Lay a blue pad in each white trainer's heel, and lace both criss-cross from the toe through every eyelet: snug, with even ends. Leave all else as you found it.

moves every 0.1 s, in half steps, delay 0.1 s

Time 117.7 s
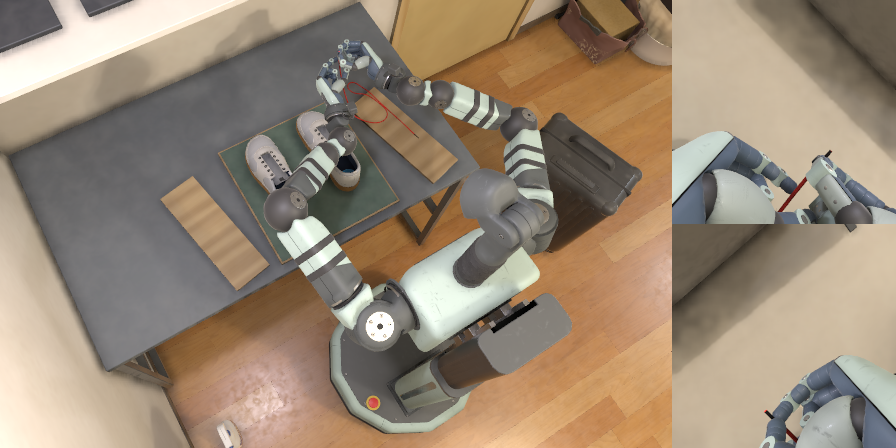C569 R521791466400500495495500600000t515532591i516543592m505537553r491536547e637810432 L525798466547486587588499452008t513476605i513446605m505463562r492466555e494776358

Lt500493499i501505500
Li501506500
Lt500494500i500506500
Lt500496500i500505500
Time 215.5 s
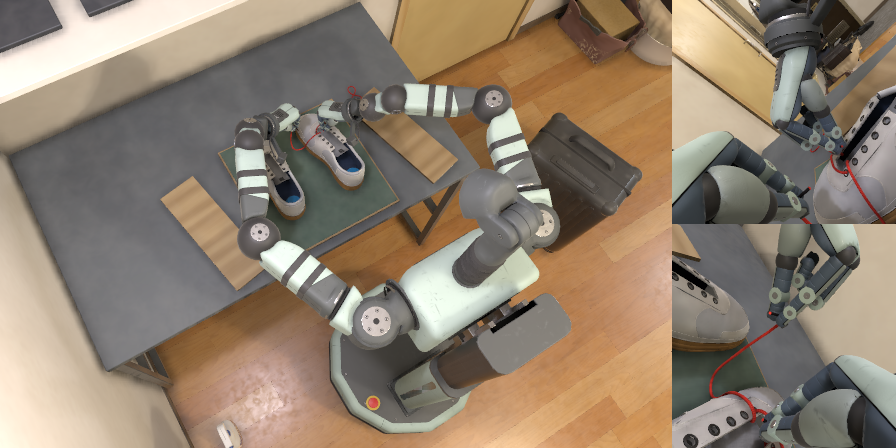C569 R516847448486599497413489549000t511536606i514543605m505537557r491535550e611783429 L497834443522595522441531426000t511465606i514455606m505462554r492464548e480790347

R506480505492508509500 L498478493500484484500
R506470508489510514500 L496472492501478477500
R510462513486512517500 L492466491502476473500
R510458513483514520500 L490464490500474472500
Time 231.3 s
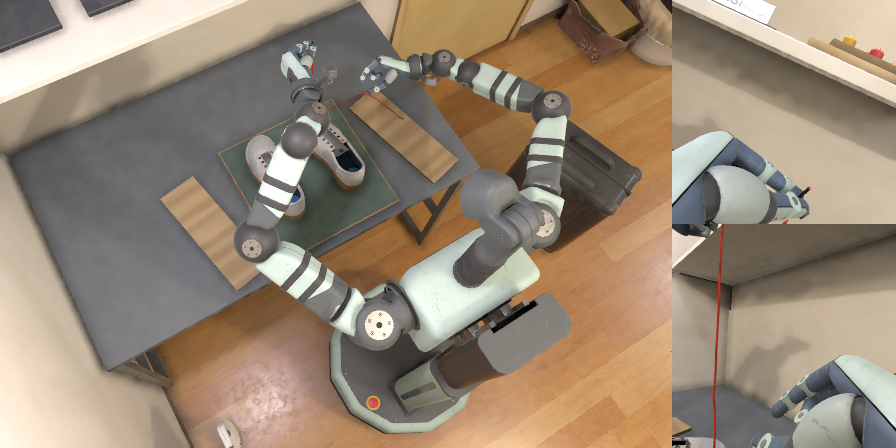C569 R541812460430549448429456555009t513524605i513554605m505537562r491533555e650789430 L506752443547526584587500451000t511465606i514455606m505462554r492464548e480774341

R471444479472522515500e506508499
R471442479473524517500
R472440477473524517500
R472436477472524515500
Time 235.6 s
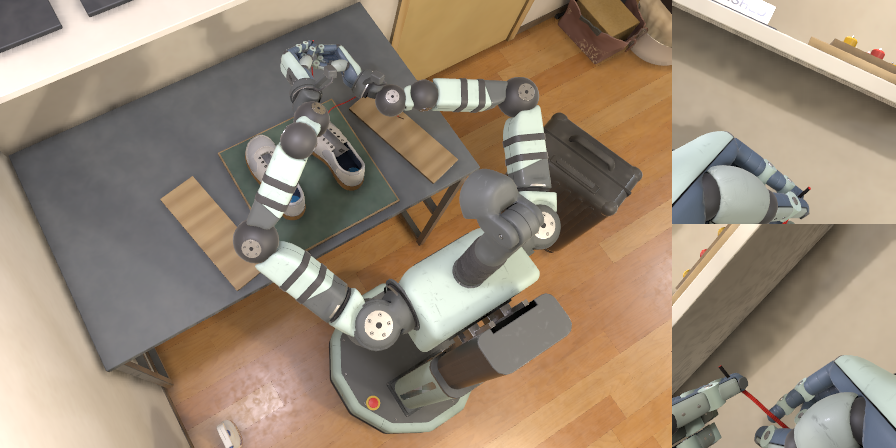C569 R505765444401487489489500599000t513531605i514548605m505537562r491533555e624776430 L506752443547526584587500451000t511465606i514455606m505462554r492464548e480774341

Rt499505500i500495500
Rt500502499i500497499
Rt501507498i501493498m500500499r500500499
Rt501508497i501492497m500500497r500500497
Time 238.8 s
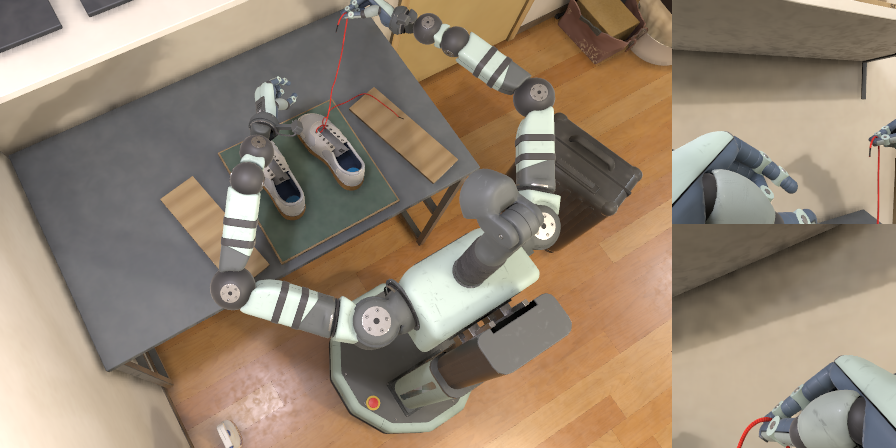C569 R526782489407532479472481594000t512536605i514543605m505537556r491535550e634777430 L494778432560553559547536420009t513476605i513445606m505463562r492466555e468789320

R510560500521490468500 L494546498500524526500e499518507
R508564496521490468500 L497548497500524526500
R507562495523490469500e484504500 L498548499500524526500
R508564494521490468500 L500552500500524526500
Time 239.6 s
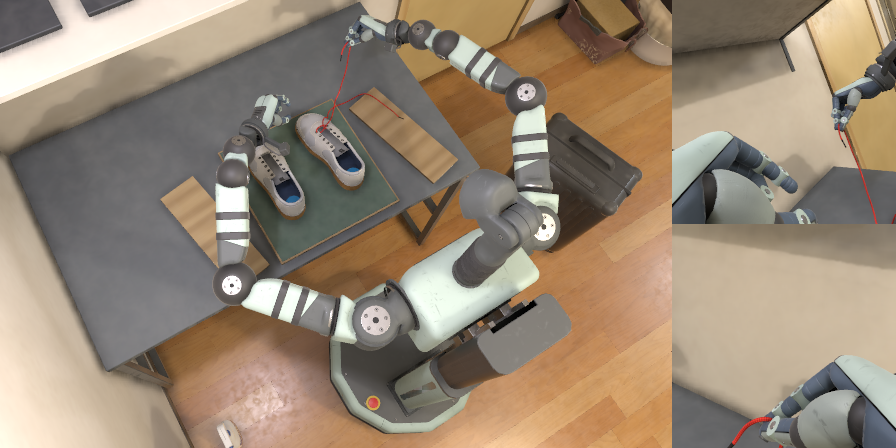C569 R530810489435574484448472581000t512536605i514543605m505537556r491535550e629775430 L493800432553575540502545411009t513476605i513445606m505463562r492466555e469792323

R502562476521490468500 L509554508500524526500
R499560463520492470500 L512554510500524526500
R494556451520492473500 L514554511500524526500
R492548441518492476500 L517556511500524526500
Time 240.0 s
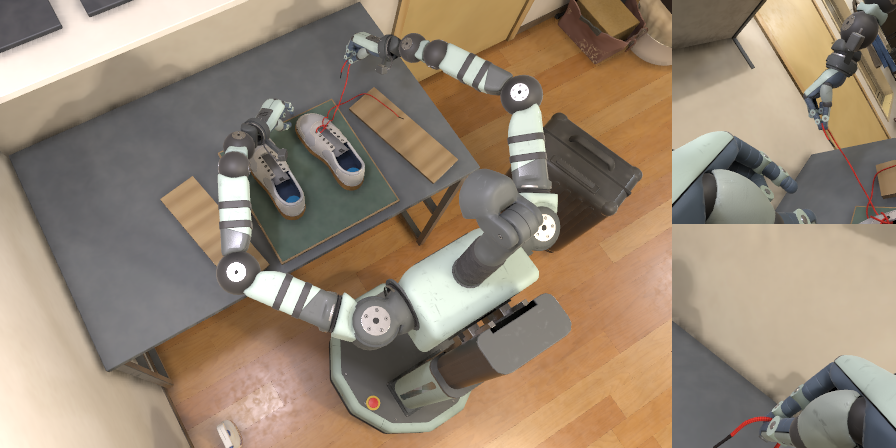C569 R530823484454589492437474573000t511536605i514543605m505537556r491535550e625772429 L494812435544584531479544413009t513476605i513445606m505463562r492466555e470791328

R489538434515492479500 L517554511500524526500
R489532431512494482500e482486493 L515554513501524527500
R488530430511494483500e478488492 L515554513501524527500
R488530430510496482500e472488490 L515552513500522526500
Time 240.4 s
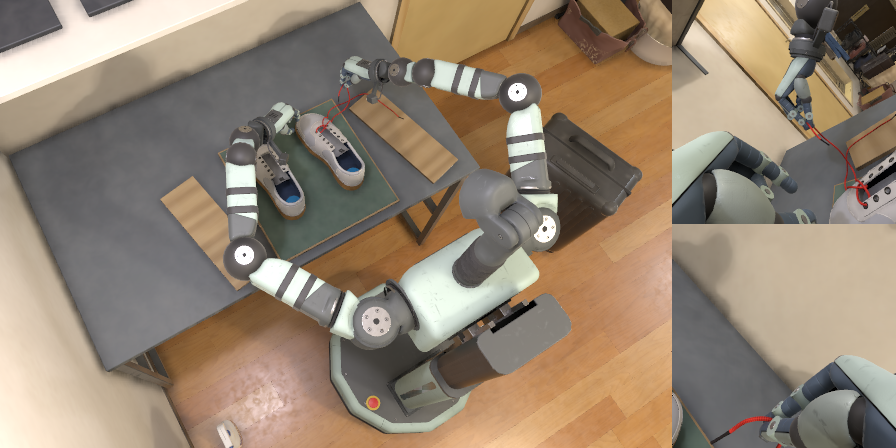C569 R528832471468595500430476567000t511536605i514543605m505537556r491535550e622768427 L497824437533591525456538419009t513476605i513445606m505463562r492466555e474790336

R488528433510496482500 L512546510499520523500
R489520444509496486500 L511532506500514516500
R495514462506496492500 L506518502500508510500
R498508480504498495500 L506508499
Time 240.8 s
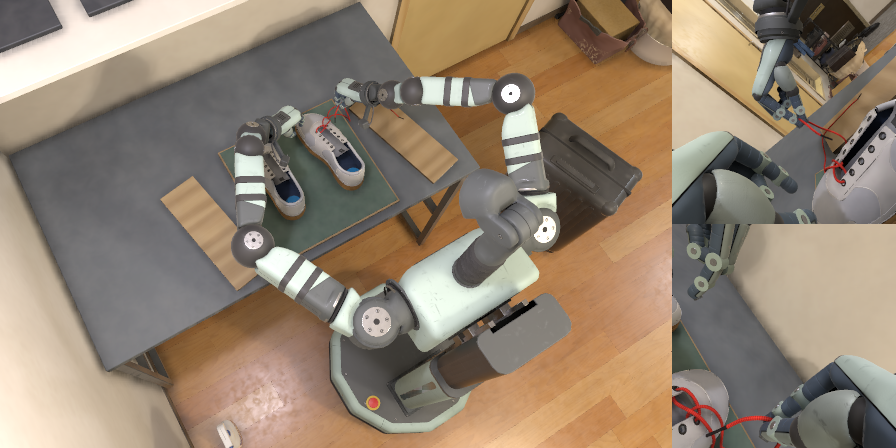C569 R525838459479598505425480563000t511536605i514543605m505537556r491535550e617765425 L498832440523595522442531425009t513476605i513445606m505463562r492466555e477789342

hold
hold
hold
hold
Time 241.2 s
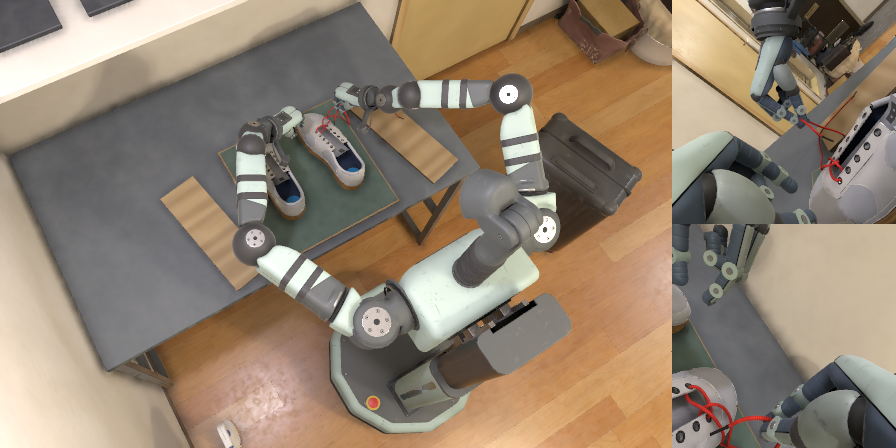C569 R525838458480598506425481563000t511536605i514543605m505537556r491535550e616764424 L499833440522595522441530425009t513476605i513445606m505463562r492466555e478789343

hold
L504498498
hold
hold
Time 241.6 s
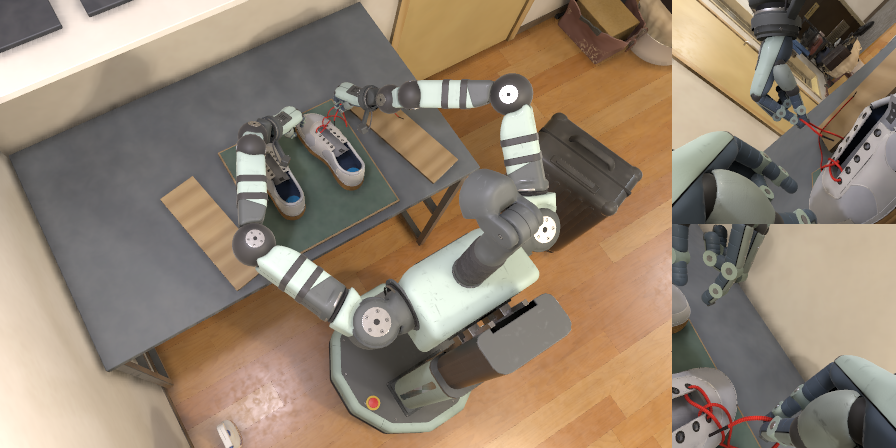C569 R525838458480598506425481563000t511536605i514543605m505537556r491535550e616764424 L499833440522595522441530425009t513476605i513445606m505463562r492466555e478789343

hold
hold
hold
hold
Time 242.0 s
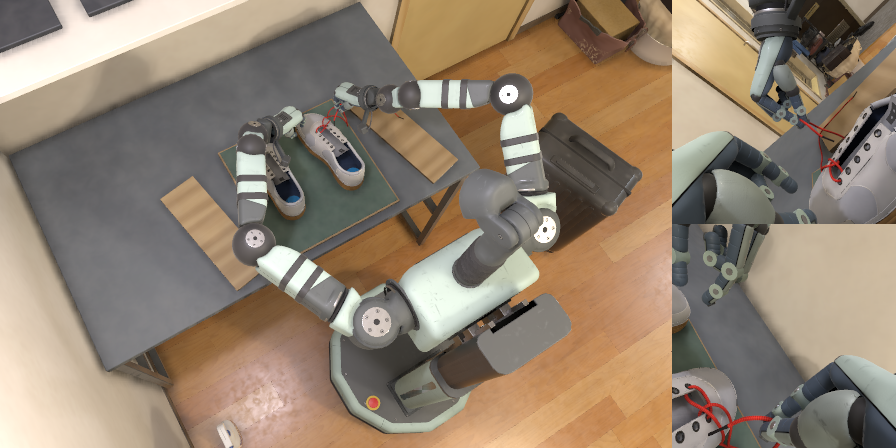C569 R525838458480598506425481563000t511536605i514543605m505537556r491535550e616765424 L499833440522595522441530425009t513476605i513445606m505463562r492466555e478789343

hold
hold
hold
hold
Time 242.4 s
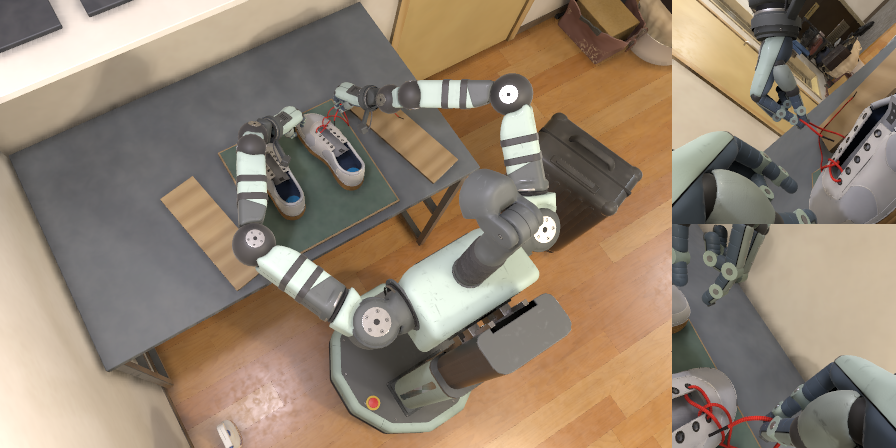C569 R525838458480598506425480563000t511536605i514543605m505537556r491535550e616765424 L499833440522595522441530425009t513476605i513445606m505463562r492466555e478789343

hold
R503498497497504503500
R504498498493510505500
R505500497489518507500
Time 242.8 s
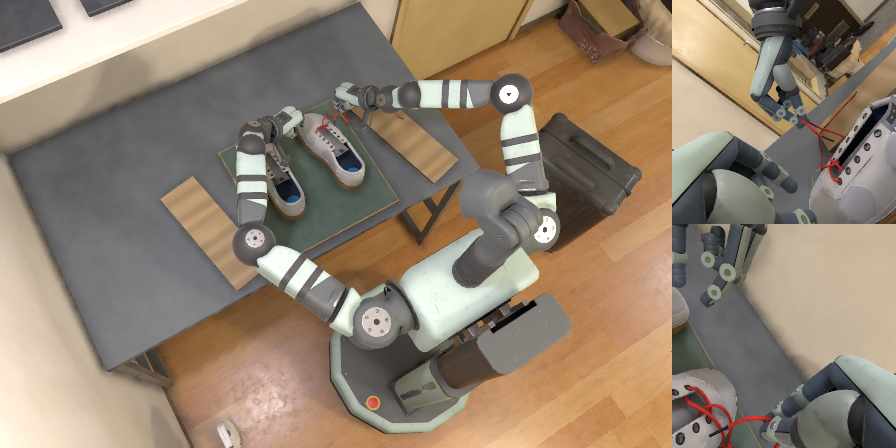C569 R525838458479598505426480565000t511536605i514543605m505537556r491535550e616765424 L499833440522595522441530425009t513476605i513445606m505463562r492466555e478789343

R507500498485524509500
R507502495483528512500
R507502498483530512500
R505502497483528512500
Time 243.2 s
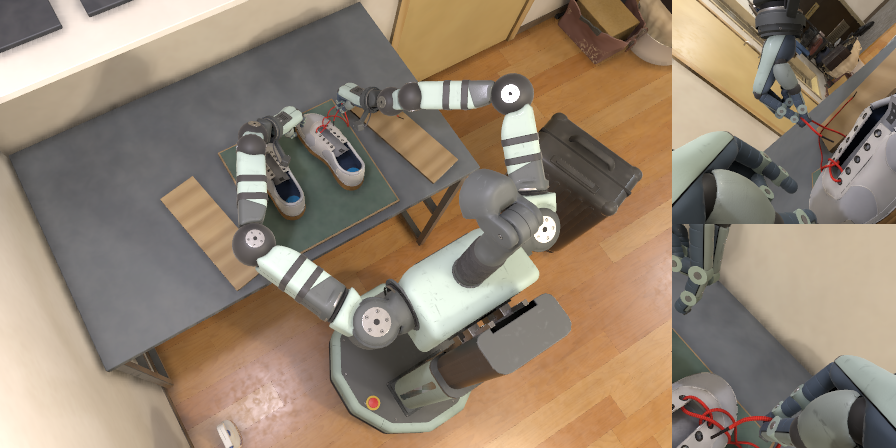C569 R526839457473596499440484578000t511536605i514543605m505537556r491535550e617765425 L499833440522595522441530425009t513476605i513445606m505463562r492466555e478789343

R505502497487524510500
R505508497492516506500
R504512498495508503500
hold
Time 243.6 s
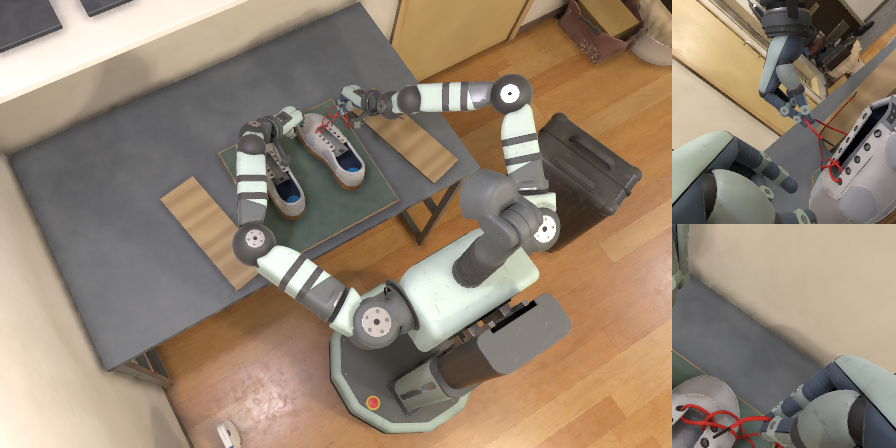C569 R527840457467594496453487587000t511536605i514543605m505537556r491535550e617767425 L499833440522595522441530425009t513476605i513445606m505463562r492466555e478789343

hold
hold
R503498497
hold
R500498497
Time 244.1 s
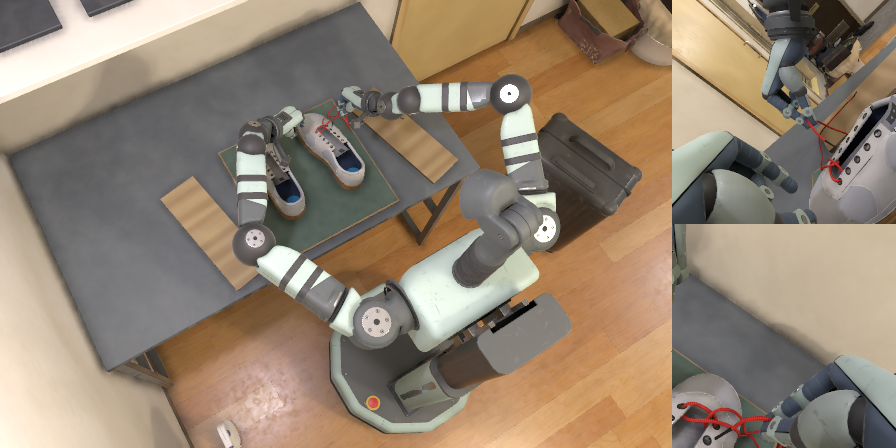C569 R527841457466594495454488588000t511536605i514543605m505537556r491535550e617767425 L499833440522595522441530425009t513476605i513445606m505463562r492466555e478789343

R497500495
R496500492
R498500493
R498500496
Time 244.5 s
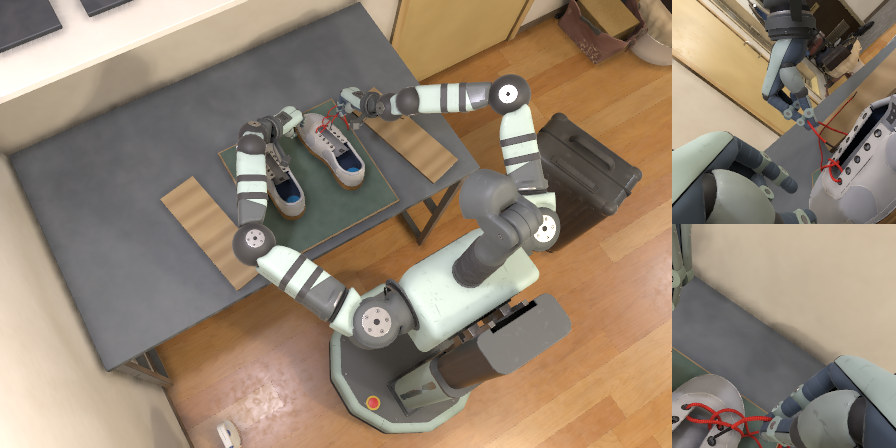C569 R526841456466594495454488588000t511536605i514543605m505537556r491535550e616767425 L499833440522595522441530425009t513476605i513445606m505463562r492466555e478789343

R500502497
R503504497
R504506495
R502506494
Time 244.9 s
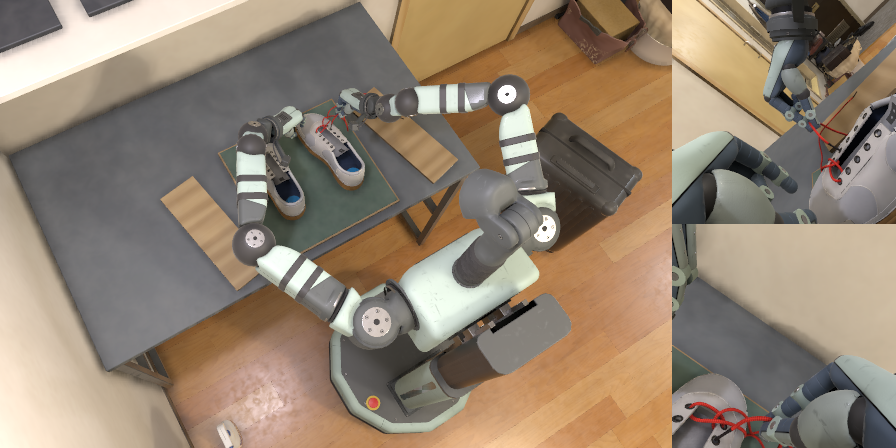C569 R526842455466594495453488588000t511536605i514543605m505537556r491535550e615768425 L499833440522595522441530425009t513476605i513445606m505463562r492466555e478789343

R499506494
R501504496
R501502498
hold
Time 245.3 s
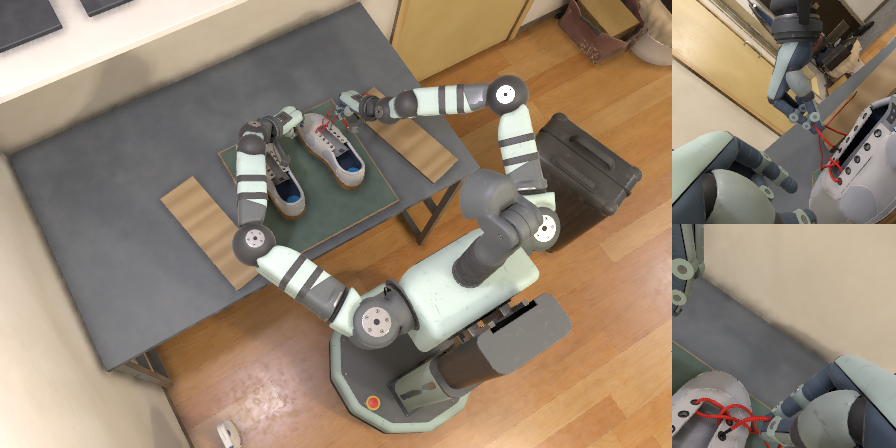C569 R525843455466594495453488588000t511536605i514543605m505537556r491535550e615768425 L499833440522595522441530425009t513476605i513445606m505463562r492466555e478789343

hold
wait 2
R503500500502496501500
R503502503504490501500
R504508508507482501500
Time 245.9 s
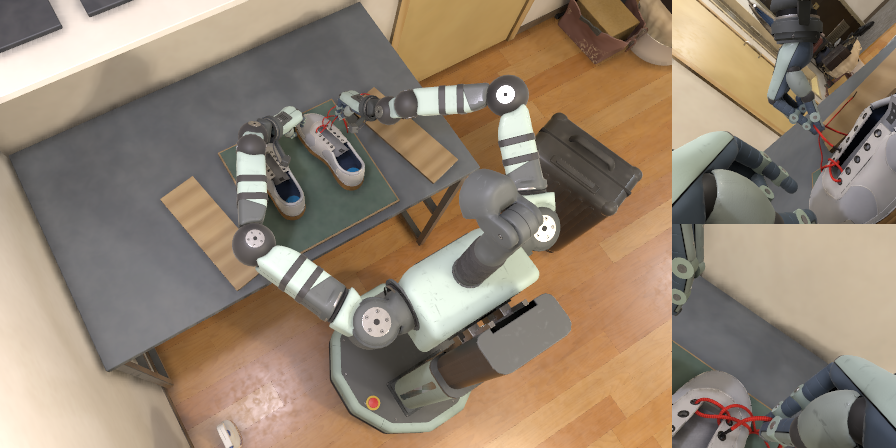C569 R525843455466594495453488587000t511536605i514543605m505537556r491535550e615768426 L499833440522595522441530425009t513476605i513445606m505463562r492466555e478789343

R504510514509474502500
R504512514510468503500
R504512511512466505500
R501512508512466505500
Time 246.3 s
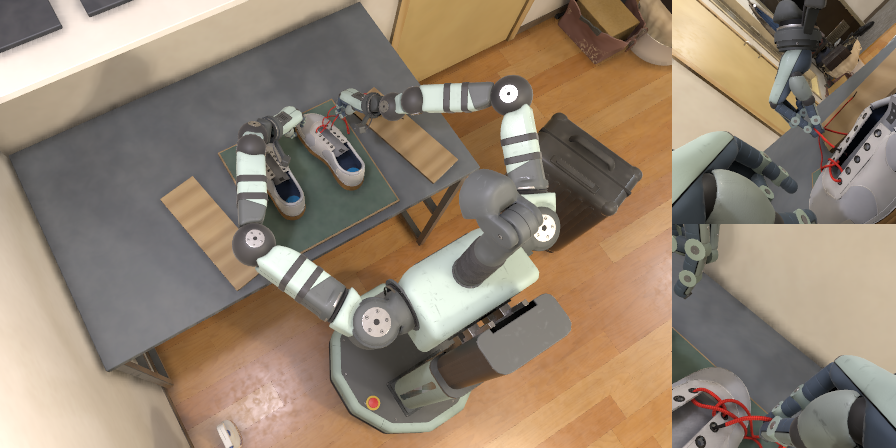C569 R526845457466594495439482577000t511536605i514543605m505537556r491535550e619771427 L499833440522595522441530425009t513476605i513445606m505463562r492466555e478789343

R499512507512466505500
R499512504510468503500
R499510502509472502500
R498508496506480502500
